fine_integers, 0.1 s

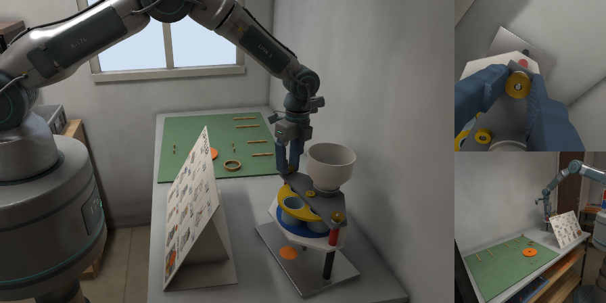R 709 51 222, 0 0 -100, 88 47 0, 27. Base. Camera 416 -740 733, 12 87 -49, 99 -14 -1
70867,5057,22227,-16114,-26942,38,2724,0,0,0

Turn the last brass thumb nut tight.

71059,4340,22178,-22178,-22267,-69,2342,1,-7,-2
